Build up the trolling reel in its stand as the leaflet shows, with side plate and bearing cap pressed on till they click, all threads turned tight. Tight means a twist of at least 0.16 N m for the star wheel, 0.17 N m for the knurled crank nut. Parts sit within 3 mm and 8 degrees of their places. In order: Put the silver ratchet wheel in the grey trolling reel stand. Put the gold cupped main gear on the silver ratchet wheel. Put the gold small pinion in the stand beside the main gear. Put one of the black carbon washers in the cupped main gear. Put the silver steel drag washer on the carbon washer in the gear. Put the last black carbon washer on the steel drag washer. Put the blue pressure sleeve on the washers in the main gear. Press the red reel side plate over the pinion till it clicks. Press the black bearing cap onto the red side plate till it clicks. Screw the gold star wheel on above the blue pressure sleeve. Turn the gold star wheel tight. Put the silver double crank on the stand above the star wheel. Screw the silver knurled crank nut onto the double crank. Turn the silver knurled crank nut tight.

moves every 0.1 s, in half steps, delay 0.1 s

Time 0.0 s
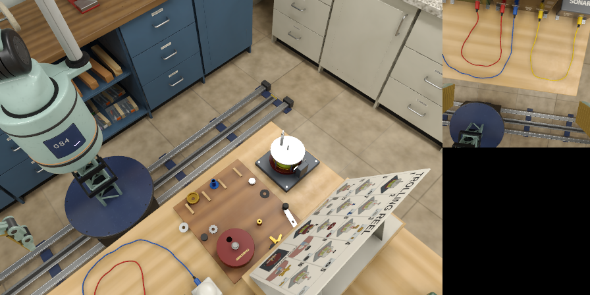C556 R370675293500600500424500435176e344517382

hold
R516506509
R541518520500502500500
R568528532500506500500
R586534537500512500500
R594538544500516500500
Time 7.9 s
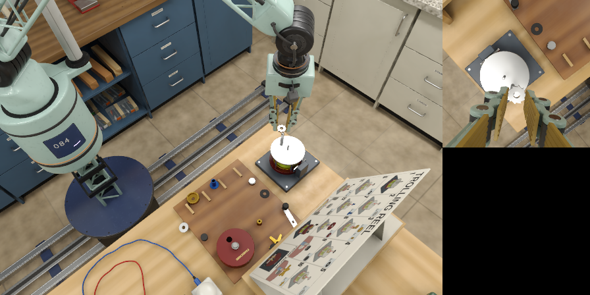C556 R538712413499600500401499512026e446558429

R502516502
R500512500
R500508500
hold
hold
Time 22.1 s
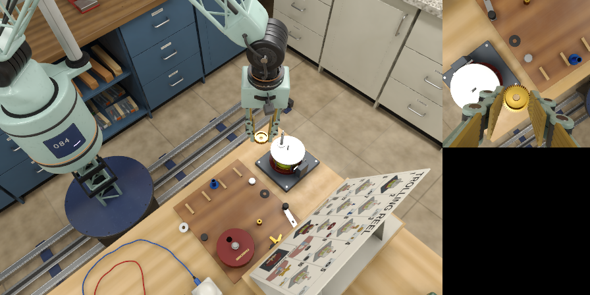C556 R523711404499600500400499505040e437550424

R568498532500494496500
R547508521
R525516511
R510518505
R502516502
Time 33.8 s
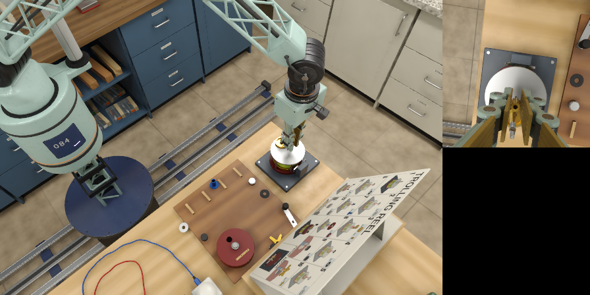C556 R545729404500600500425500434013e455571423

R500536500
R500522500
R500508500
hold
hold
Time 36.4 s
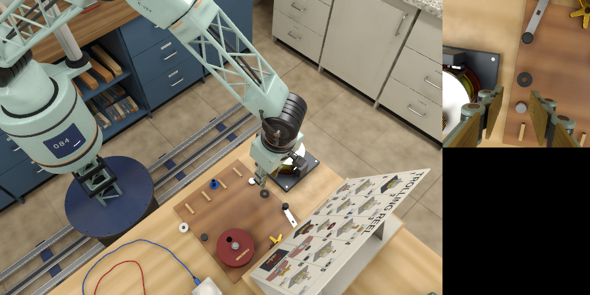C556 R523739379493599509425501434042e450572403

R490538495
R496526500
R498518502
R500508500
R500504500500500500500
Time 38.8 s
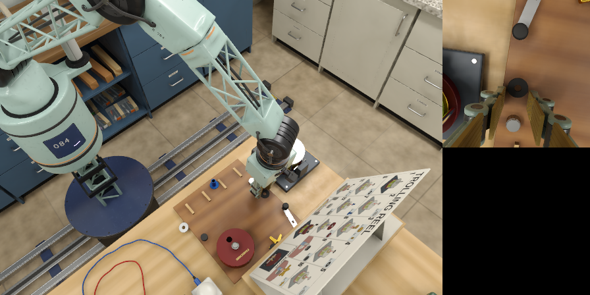C556 R521755378492599509425500434031e455582399

R498496500
R498488500
R500486500
hold
hold
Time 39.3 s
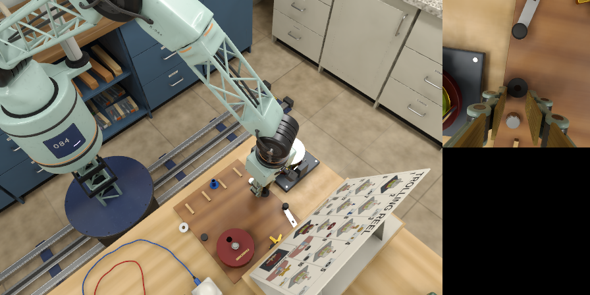C556 R520753378492599509425500434031e454581399

R500500500
hold
R500484500
R500458502
R503428510
R511410523
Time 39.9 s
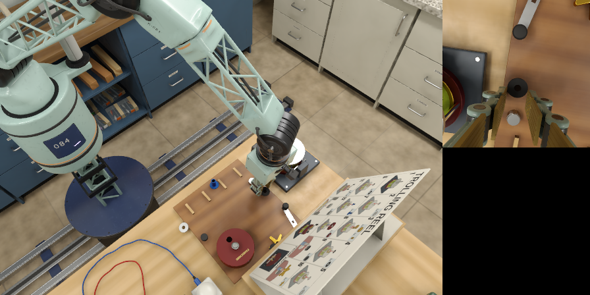C556 R521749378492599509425500434031e453578400

R520404537
R525408554
R530420566
R534428574
R538434578
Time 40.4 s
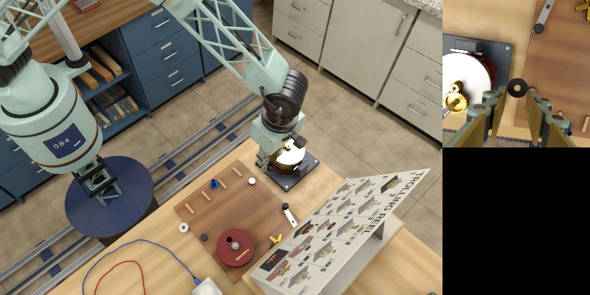C556 R526724392493599508425500434031e446563413

R539440580
R536454576
R532468568
R523488549
R516506531
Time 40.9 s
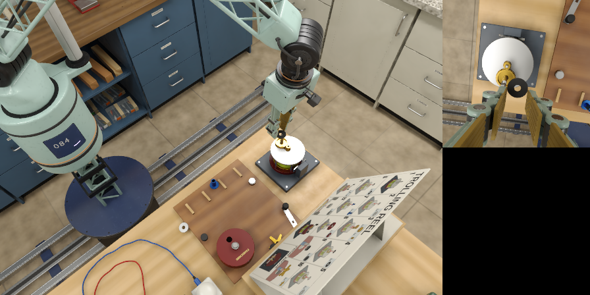C556 R535710411492599508425499434031e447560425

R507516516
R504518506
R500514500
R500510498
hold
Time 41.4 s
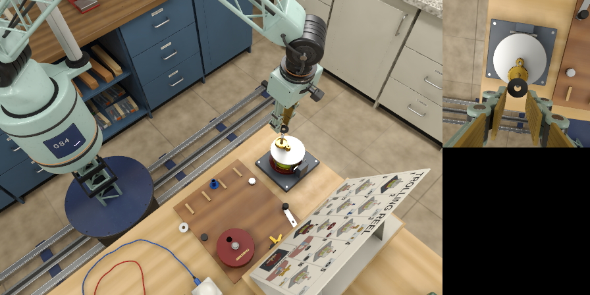C556 R537714414492599509425499434031e449562425

R500502500
hold
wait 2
R500504500
R500510502
R500516502
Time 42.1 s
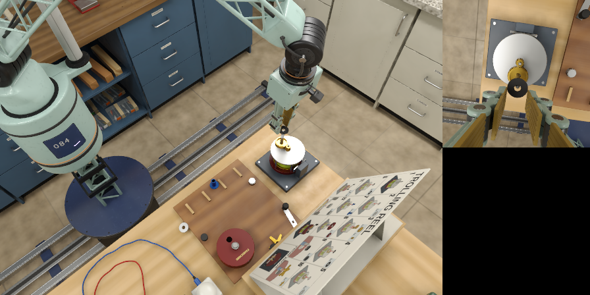C556 R537715414492599509425500434031e449563425

R500520500
R500518500
R500512500
R500504500
hold
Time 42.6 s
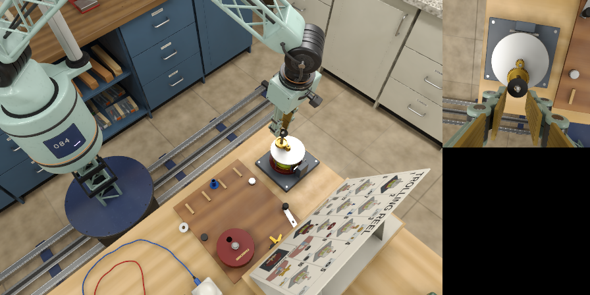C556 R537719414492599509425500434031e451565425

hold
R500500500
R500504500
R500520500
R500538500
R500546500
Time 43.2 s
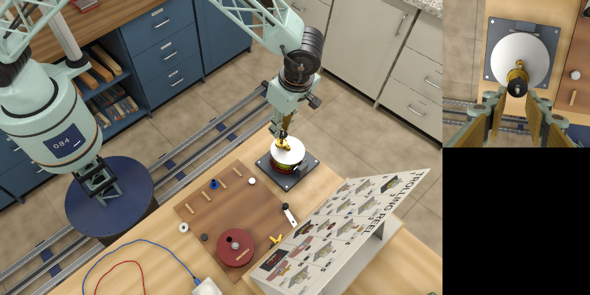C556 R536722414492599509425500434031e451566425

R500542500
R500530500
R500520500
hold
hold
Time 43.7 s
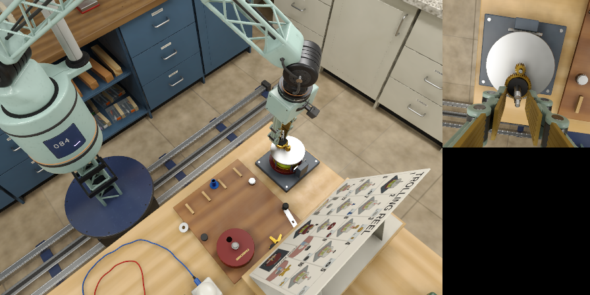C556 R536731414492599509425500434031e455571424

R500500500
hold
R500500500500500500508
hold
R500500500
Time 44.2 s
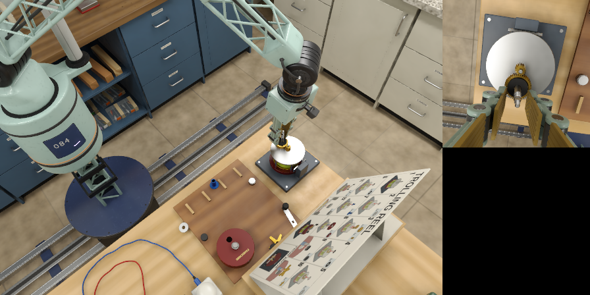C556 R537730414492599509425500434040e455571424

hold
hold
hold
R500474500
R500448500
R498430500500494498500
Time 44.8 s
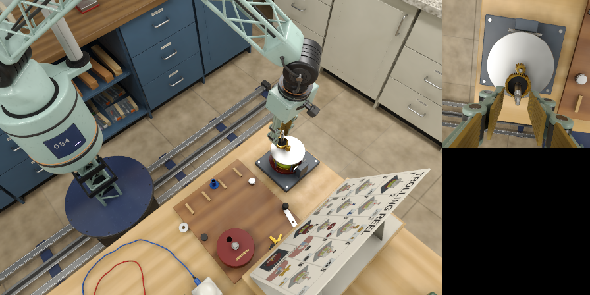C556 R536725414492599509425500434040e453568425

R498434498500488498500
R483446487500484500500
R466460472500482500500
R441480452500476498500
R424492437500468498500
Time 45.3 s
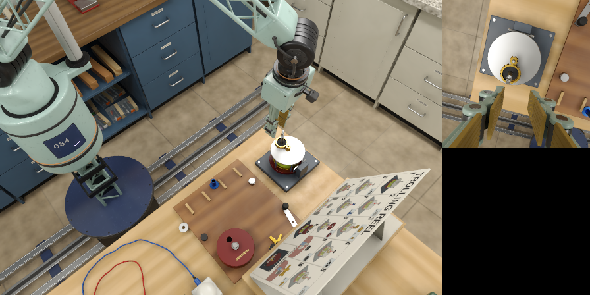C556 R529713408494600508436502423040e443557423

R414502431502462498500
R412508431500460498503
R412512431500456500500
R412514431498454500500
R414520429498454500500
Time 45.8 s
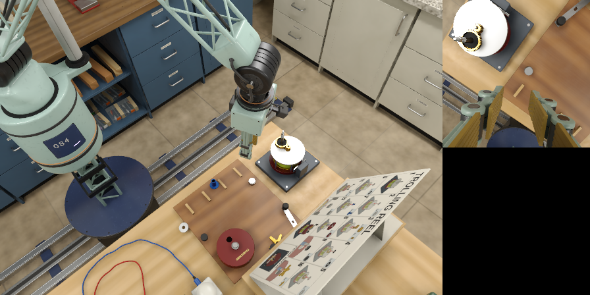C556 R508714391495600507467505406043e434549414

R414522433498454500500
R416524433498454500500
R416526433498454500500
R414528433498456500500
R416532435496456500500
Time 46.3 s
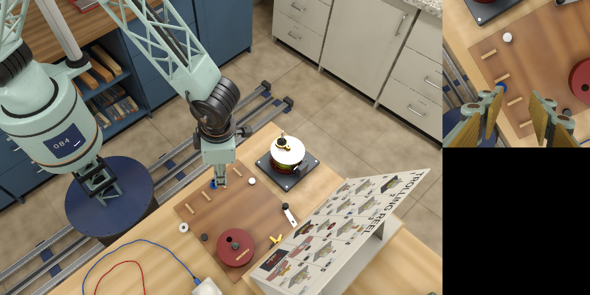C556 R486721373496600505510505401043e424545403

R418536435496458502500
R418538437496462502500
R420544437498464502500
R423550439498466502500
R433558448496474502500
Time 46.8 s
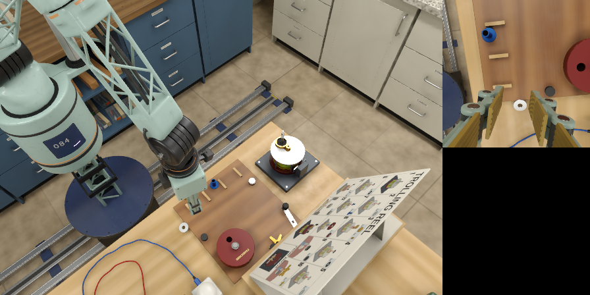C556 R464732355496600502546504411043e417545389

R444566459496482502500
R465562474496490502500
R485552487
R494536498
R498522500
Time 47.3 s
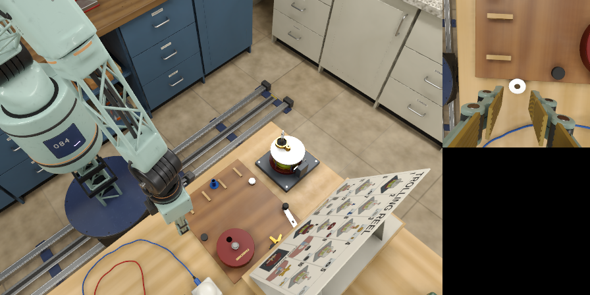C556 R454747347496600501556503417043e419554376

R500512500
R500506500
R500502500500500500500
hold
hold
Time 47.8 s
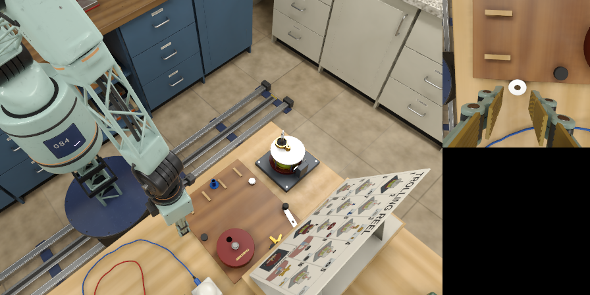C556 R453749347495600500556503417043e421556375

R500512500
R498526500
R498532498
R498526500
R500520500
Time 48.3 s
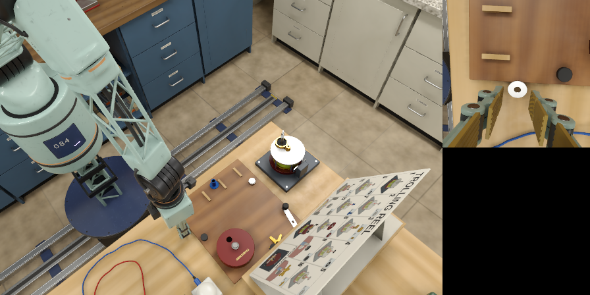C556 R453754347495600501556503417043e423560373

R500514500
hold
hold
R500500500500500500488
hold
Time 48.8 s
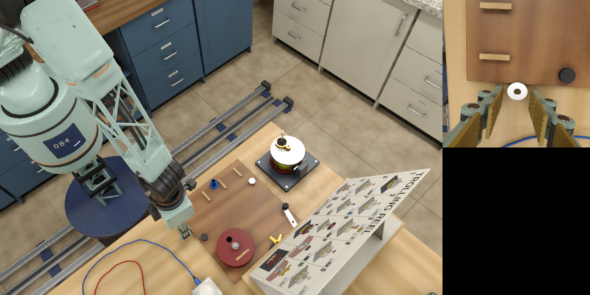C556 R453757347495600500556503417043e424562372

hold
hold
R500498500
R500492500
R500484500
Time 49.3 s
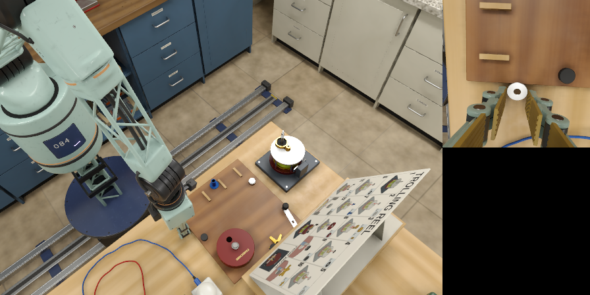C556 R453757347495600500556503417032e424562372

hold
R500496500
R500500500
hold
hold
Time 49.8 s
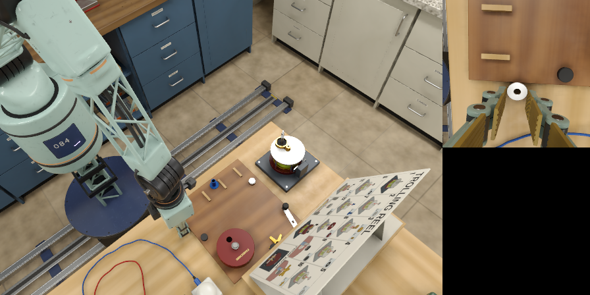C556 R453755347495600500556503417032e423560373

hold
R502474500
R506448504500502500500
R519430517500506502500
R538430528500508504500
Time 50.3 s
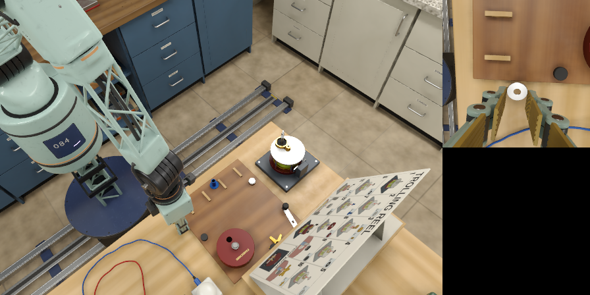C556 R455745348496600500554503416032e419554378

R558434541500512508500
R571440552500514508500
R581450559500516508500
R583456561500518508500
R585460561499518510500
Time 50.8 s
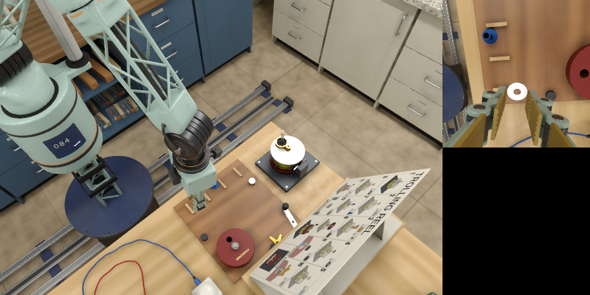C556 R471731360490599499544504410032e422548391

R585464561499518510500
R584466563498520508500
R584468563498520508500
R586472563498520508500
R588476563500518508500
